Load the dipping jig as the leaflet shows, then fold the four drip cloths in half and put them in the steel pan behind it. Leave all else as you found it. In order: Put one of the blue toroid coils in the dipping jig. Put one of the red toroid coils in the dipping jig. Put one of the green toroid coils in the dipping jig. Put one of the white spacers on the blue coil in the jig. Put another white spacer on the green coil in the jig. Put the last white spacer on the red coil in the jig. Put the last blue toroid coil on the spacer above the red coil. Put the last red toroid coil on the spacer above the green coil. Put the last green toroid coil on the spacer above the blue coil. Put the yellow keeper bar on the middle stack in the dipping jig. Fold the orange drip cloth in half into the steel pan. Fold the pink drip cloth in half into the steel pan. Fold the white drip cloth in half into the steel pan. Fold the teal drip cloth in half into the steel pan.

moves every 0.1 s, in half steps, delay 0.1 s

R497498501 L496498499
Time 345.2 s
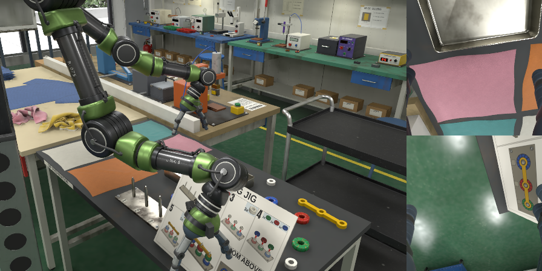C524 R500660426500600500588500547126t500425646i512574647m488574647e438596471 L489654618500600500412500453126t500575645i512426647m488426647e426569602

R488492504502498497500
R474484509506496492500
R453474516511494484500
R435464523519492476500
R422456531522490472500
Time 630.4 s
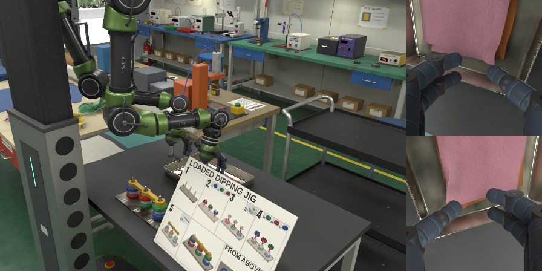C524 R515677563524594523569466564027t500477645i512522646m488522647e435606527 L481676599525594523432534435028t500523646i512478647m488478647e395601603

hold
L497496501501500498500
hold
hold
hold
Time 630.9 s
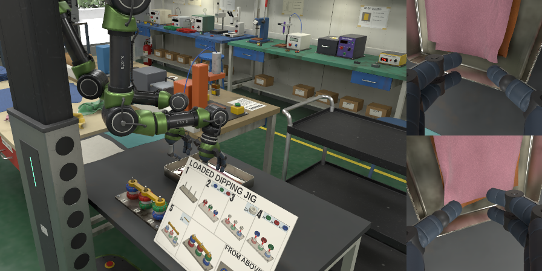C524 R515675564525594525568465564027t500477645i512522646m488522647e434606527 L481675599526593524432536436028t500523646i512478647m488478647e393602603

R492498504498500499500t500491500i500509500m500509500 L489498509t500508500i500492500m500492500
R483496510t500483500i500517500m500517500 L476498520t500516500i500484500m500483500
R469494520t500478500i500522500m500522500 L461496532t500522500i500478500m500478500
R454492531i500516500 L449496538
R439492543 L438492547500502500500
R426492554 L428492555
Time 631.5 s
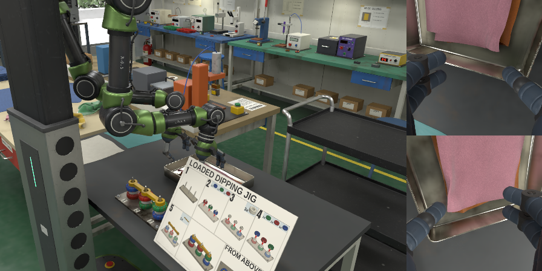C524 R511675566526594524568465564067t500457645i512541647m488542647e432606525 L476675604526593524432536436067t500543646i512459647m488459647e388603604

R420492556500502500500 L423492559499502502500
R417492557 L420494559
R417494557 L419496558
R417494557 L417496557
R415498556501500503500 L415498556499500502500
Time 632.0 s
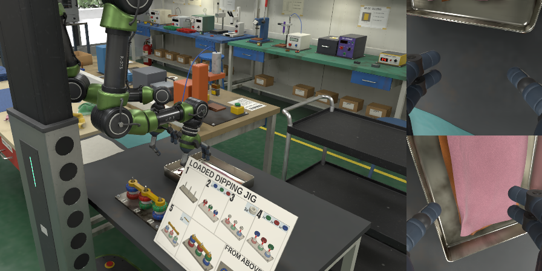C524 R496673578527594523569465564074t500454645i512544647m488545647e430605518 L461674615526594523431535436074t500546646i512455647m488455647e373606606

R415498553 L414498555
R413498552501500503500 L413500552
R412498551499500502500 L413500552
R413500549 L413500549501500503500
R411500548498500503500 L411500548
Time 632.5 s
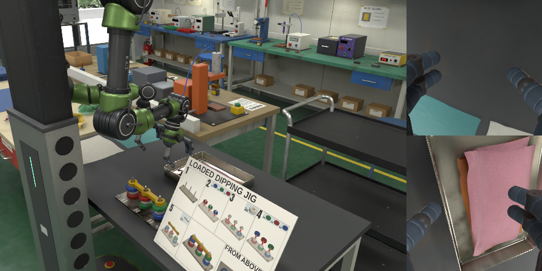C524 R478673589526594522569466564074t500454645i512544647m488545647e434604513 L444673627525594522431534436074t500546646i512455647m488455647e358607604

R411500548 L410500545
R409500547 L410500545499500502500
R409500544499498504500 L410500545498500503500
R409500544 L409500544
R409500544499500504500 L409500544
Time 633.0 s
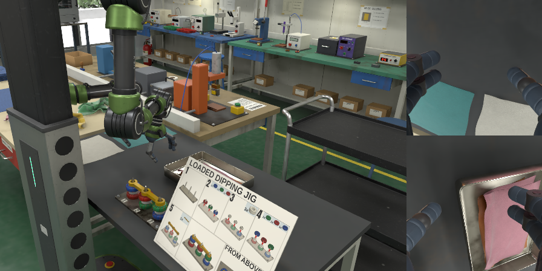C524 R460673599525595521570468564074t500454645i512545647m488545647e441605515 L425674637524595521430532436074t500546646i512455647m488455647e348605598

R410502542498500503500 L408500541499500504500
R409500544497500505500 L408502541
R408500541 L408500541499500504500
R408500541498500506500 L408502541498500503500
R408502541 L408502541498498503500
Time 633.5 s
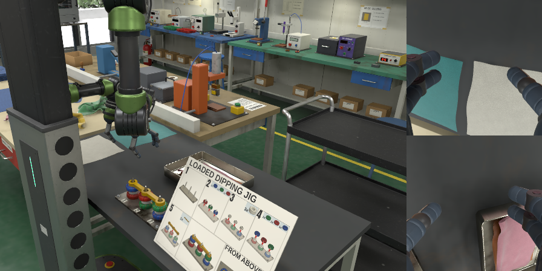C524 R441674608523595519570470565074t500454645i512545647m488545647e445607523 L406674646522596519429529436074t500546646i512455647m488455647e344604588

R408502541498500506500 L409502540497498505500
R408502541497500505500 L408502541
R408504538495500507500 L407504540498500506500
R405504539495500507500 L405506539498500506500
R405506536495500507500 L406506537497500508500
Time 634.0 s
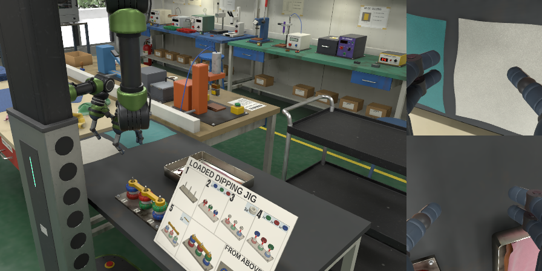C524 R422674617520596517571473565074t500454645i512545647m488545647e444607536 L387674655520596517429526434074t500546646i512455647m488455647e350603581

R405508536495498507500 L406508537494500508500
R405510536494498508500 L406510537494500508500
R407512536494500508500 L406512537494500508500
R409514537493500510500 L407514536493500510500
R413516535493500510500 L410516535492500512500
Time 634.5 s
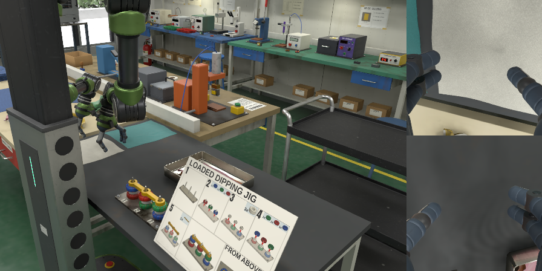C524 R402676625516598513572479566074t500454645i512545647m488545647e437605550 L368677662516598513428521434074t500546646i512455647m488455647e359604582

R415520536489500512500 L415520536491500513500
R420524535489500512500 L419524536491500513500
R430530532487500515500 L431530533490500515500
R443534526487500515500 L443534529489500516500
R458532519490500515500 L459532520489500516500
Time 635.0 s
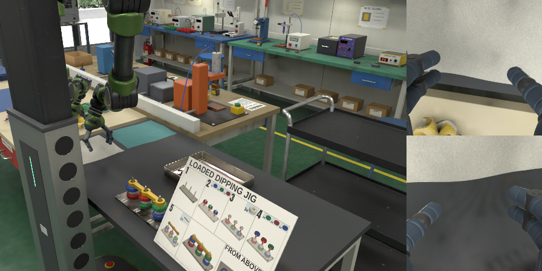C524 R384681632508599506573490567074t500454645i512545647m488545647e428599566 L350681670509599506427511433074t500546646i512455647m488455647e363606594

R471526514492500512500 L471526514491500513500
R484516506494500508500 L484516506
L492506502
L497500498499500502500
R499498497
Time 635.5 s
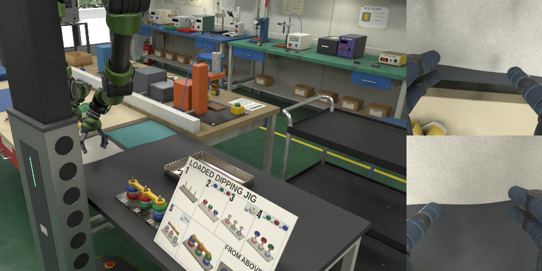C524 R378687636501600500573500568074t500454645i512545647m488545647e423592577 L344687673501600500426501433074t500546646i512455647m488455647e363607602

hold
hold
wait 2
R502500497 L502500497
hold
hold
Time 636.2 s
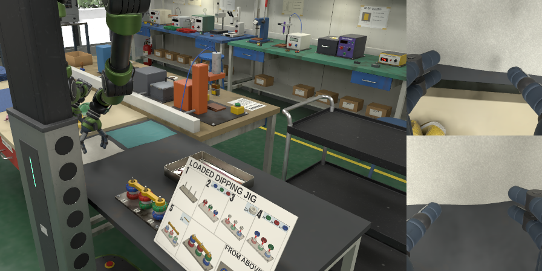C524 R378687636501600500573500568074t500454645i512545647m488545647e423592578 L343687673500600500426500433074t500546646i512455647m488455647e363607602

hold
hold
R499502497e501506498 L501504498
R499516497e501520498 L501516498e500518500
R499534497e501536498 L501534498e500536500
R499546497e500548500 L499544497e500546500
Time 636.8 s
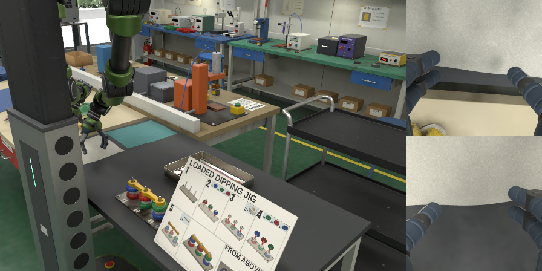C524 R378688635501600500573500568074t500454645i512545647m488545647e423593577 L344688673500600500426500433074t500546646i512455647m488455647e363608602

R501544498e500546500 L499544497e500546500
R501530498e500534500 L499530497e500534500
hold
hold
hold
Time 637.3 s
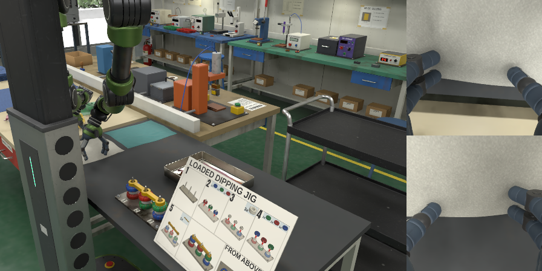C524 R378695636501600500573500568074t500454645i512545647m488545647e424601577 L344695673500600500426500433074t500546646i512455647m488455647e363616602

hold
R499500497 L501500498
R499502497 L501502498
R499504497 L501504498
R499504497 L499504497
R499504497 L499504497
R501504498
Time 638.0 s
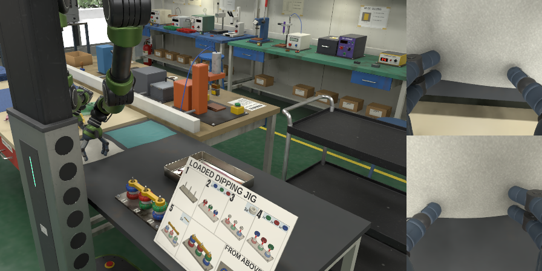C524 R378696635501600500573500568074t500454645i512545647m488545647e423601578 L344696673500600500426500433074t500546646i512455647m488455647e363616602

R501504498 L501504498
R501504498
R499504497 L501504498
R499504497 L499504497
hold
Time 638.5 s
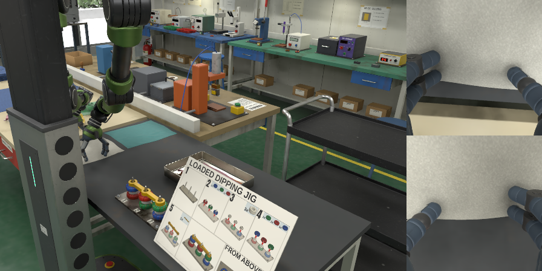C524 R378697635501600500574500568074t500454645i512544647m488545647e423600578 L344697673500600500426500433074t500546646i512455647m488456647e363616602

Lm500499500
R501502498
hold
Ri500501500 L501502498
hold
Rt500500501
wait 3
Rt500504500i500495500m500495500 Lt500495500i500505500m500505501
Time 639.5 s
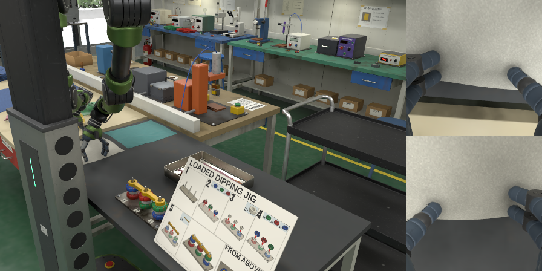C524 R378697635501600500574500568074t500454646i512545647m488545647e423600579 L344697673501600500426500433074t500546646i512455647m488456646e363616602

R499502497500500500500 L499502497m500505500
R499502497498500499500i500495500
Rt500504500i500495500m500495500 L499502497500500500500t500495500i500505500m500505500
Rt500504500i500495500m500495500 Li500505500m500505500
Rt500505500m500495500 Lt500495500m500505500
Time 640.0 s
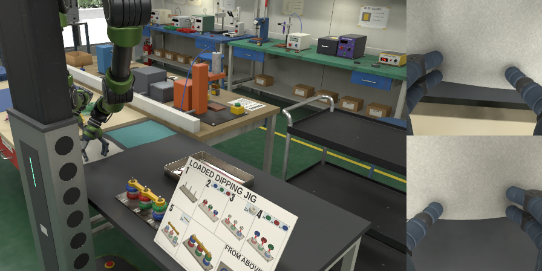C524 R378697636501600499574500568069t500456646i512542647m488542647e423600579 L344697673501600500426501433068t500543646i512459647m488457646e363616602

Rm500495500 Lt500495500i500505500m500500501
Rt500505500i500495500m500495500 Lt500495500i500505500m500499500
Ri500495500m500495500 Lt500495500i500505500
Rt500505500i500495500m500495500 Lt500495500i500505500
R502502497i500495500m500495500 Lt500495500i500505500
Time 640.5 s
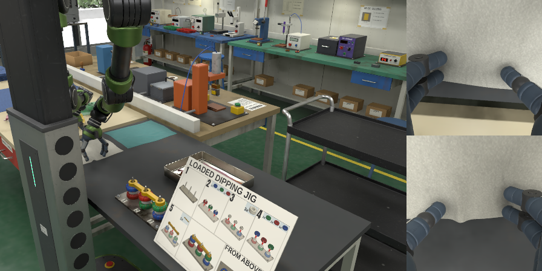C524 R378697636501600499574500568063t500459646i512540647m488538647e422600579 L344697673501600500426501433060t500538646i512463647m488458646e363616602

Rt500505500i500495500m500495500 Lt500495500
Rt500505500i500495500m500495500 Lt500495500i500505500
Rt500505500i500495500m500495500 Lt500495500
Rt500505500i500495500m500495500 Lt500495500i500505500
Rt500506500i500495500m500495500 Lt500494500i500501500
Ri500495500m500494500 L499504497
Rt500506500i500495500 Lt500494499
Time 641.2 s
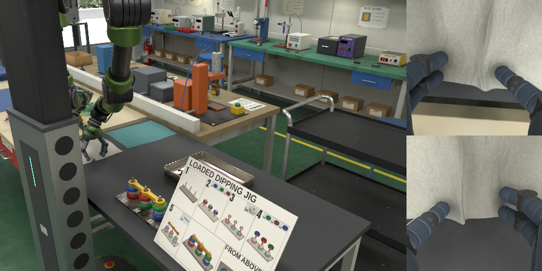C524 R378696636501600499574500568053t500464646i512535647m488533647e423600579 L344697673501600500426501432053t500531646i512464647m488458646e363616602

Rt500506500i500494500m500494500 L499502497
Rt500506499m500494499 Lt500494500i500501500
R501502498t500503499i500494499m500494499 Lt500495500
Rt500501499i500494499m500494499 Lt500496500
Rm500495500 Lt500495500
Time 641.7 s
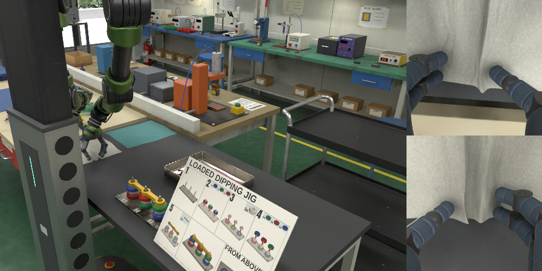C524 R378696636501600499574500568042t500470646i512530647m488527647e423600579 L344697673501600500426501433048t500525646i512463647m488458646e363616602

Ri500495500m500496500 L501504498t500495500
R499502494m500496500 Lt500495500
Ri500495500m500495500 L501502498t500494500
hold
Ri500499500m500496500 Lt500493499
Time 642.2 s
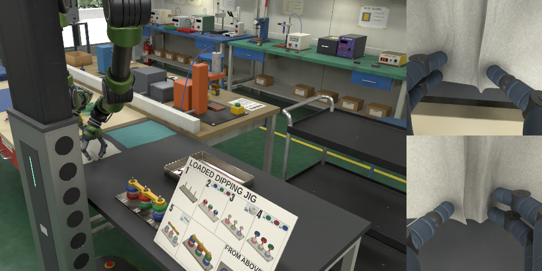C524 R378696636501600499574500568039t500469645i512529647m488521646e423600579 L344697673500600500426500433045t500522646i512463647m488457646e363616602

Rm500495500 Lt500493499
Lt500493499
Ri500499500m500495500 L501502498t500494499
Rm500495500 Lt500494500
Rm500495500 Lt500495500
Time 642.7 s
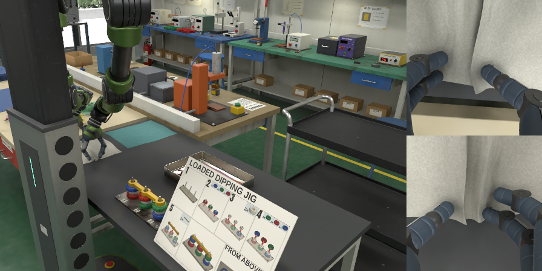C524 R378697636501600499574499568036t500469645i512529647m488516647e423600579 L344697673501600500426500433037t500515646i512464647m488458646e363616602

Rm500494500 Lt500495500
Rt500503500i500498500m500497499 Lt500494500
Rt500506499i500495499m500494498 Lt500493499
Rt500509498i500493498m500492496 Lt500493499
Rt500508498i500493498m500492497 Lt500493499
R499500497t500506499i500494499m500493498 Lt500494499
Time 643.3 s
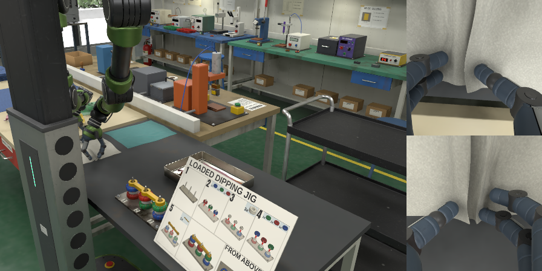C524 R378697636502600499574500568024t500475644i512524646m488510645e422600579 L344697673500600500426500432031t500508646i512464647m488457646e363616602

Lt500494500
R501500498t500503500i500496500m500496500 Lt500496498i500504499m500503500
R501502498t500503500i500497500m500497500 Lt500494497i500507499m500507500
Rt500503500i500497500m500497500 Lt500492496i500509499m500509500
R499504497t500504500i500497500m500497500 Lt500494497
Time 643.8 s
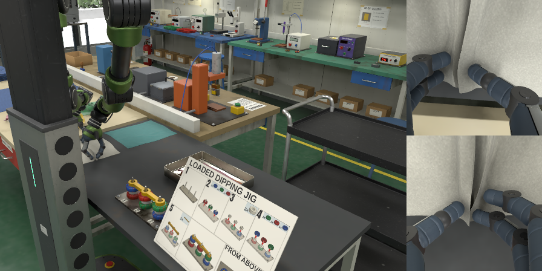C524 R378697636501600499574500568013t500481644i512518645m488504644e422600579 L344697673501600500426501433020t500501644i512468646m488459646e363616602

Ri500496500m500497500 Lt500496498m500508500
R499502497t500504499m500497499 L498504496t500497499i500503499m500508499
Rt500504499i500496500m500496499 Li500503499
Rt500504499i500496499m500496499 Lt500498500
Lt500498500i500502500m500507500
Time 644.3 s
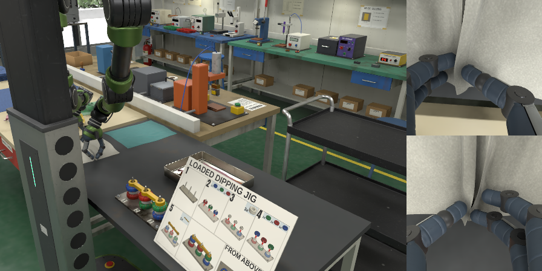C524 R378697636501600499574500568008t500484643i512516645m488502645e422600580 L344697673501600501426501433009t500495642i512474645m488463646e363616602

Rt500503499i500496499m500496499 L499502494i500502500
Li500502500m500507500
Ri500498500
Li500502500
Rt500503499
Ri500499500
Rm500495499
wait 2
R499504494t500503500i500499500m500495498
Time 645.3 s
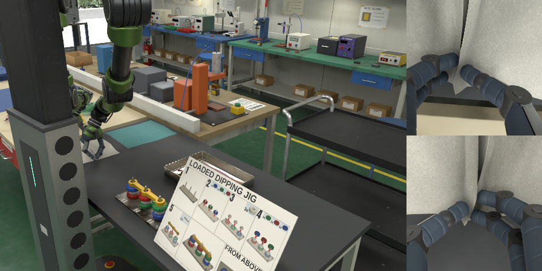C524 R378697636501600499574500568004t500486643i512511644m488501646e422599580 L344697673501600501426501433007t500493642i512476645m488464646e363616602

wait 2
R499502494t500504499i500499500m500494498
L498500496
Ri500499500
R501502496t500504499i500499500 Li500502500m500507500
R501500496 L499498494
Ri500499500m500493497
R501498496 L501496496m500505499
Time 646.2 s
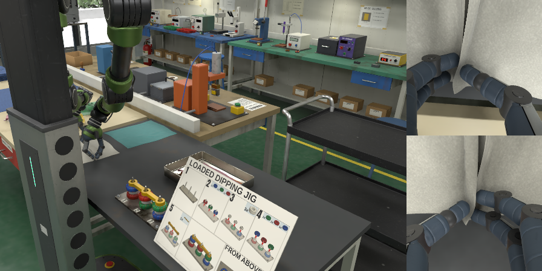C524 R378697636501600499573500568002t500487644i512510645m488502646e422600579 L344697673501600500426501433005t500493642i512476646m488467646e363616602

R501496496t500504499i500499500m500492497 L499494497i500502499
R501492496 L501490498
R499490497i500499500 L499488497i500502500
R499486497t500504498 L501486498m500501500
R499484497i500498499 L499484497
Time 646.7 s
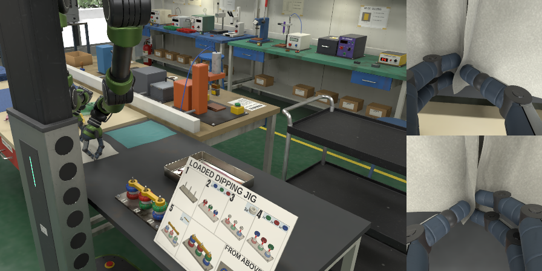C524 R378696635501600499573500568001t500487644i512509645m488500646e423601578 L344696673501600500426501433002t500493642i512478645m488472645e363616602

R501484496 L501482498
R501484498i500499500 L499484497m500501500
R501488498 L499488497
hold
hold
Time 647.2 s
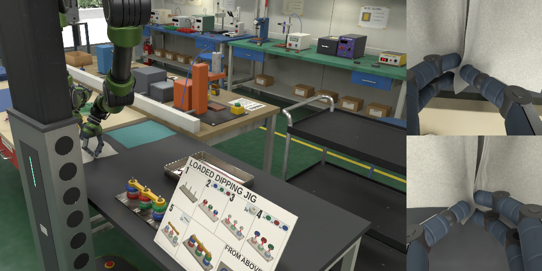C524 R378693636501600499573500568000t500487643i512508644m488500646e424602577 L344693673501600500426501433001t500493642i512478646m488473645e363616601

R499498497
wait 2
R499494497 L501494498
R501482498e499482502 L501482498e501484503
R501466498e499464502 L501464498e501466503
R501446498e500450500 L499446497e500450500
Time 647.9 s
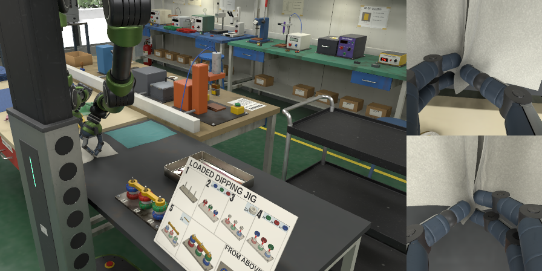C524 R378691636501600499574500568000t500487643i512508645m488500646e424602576 L344691673501600500426500433001t500493642i512478646m488473645e363615601

R501434496e503448495 L499434497e500446500
R501436496e502448497 L499436497e500444500
R501442496e501446498 L499440497i500502499e500446500
R499446497e499446502 L501444498e499446502
R499446497e499446502 L501446498e499448502
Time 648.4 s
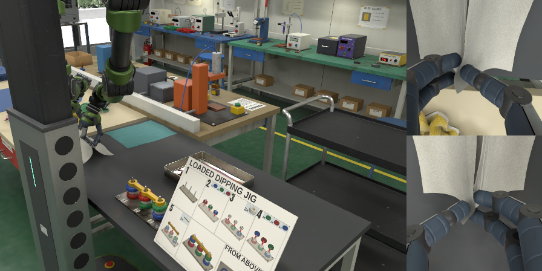C524 R378679635501600499574500568000t500487643i512508645m488500646e424592575 L344679673501600500426500433001t500493642i512478645m488473645e363605601

R499450497e498444503 L501452498e501448503
R499464497e497446508 L499464497e499452504
Re497464508
hold
hold
